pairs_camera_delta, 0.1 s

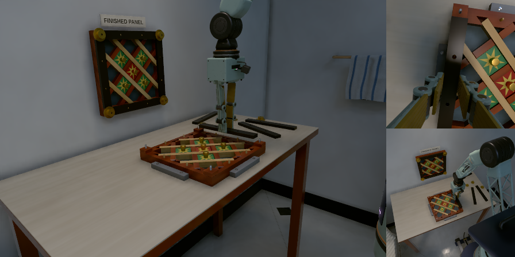R 120 -14 994, 3 96 29, -66 24 -71, 29. Base. Camera 359, -3 -96 -29

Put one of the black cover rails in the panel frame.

position x=+0 y=+7 z=+2 rotation rx=+0.0 ry=+0.0 rz=-0.1 grip=-27 | base forward=+0 left=+0 turn_left=+0.0
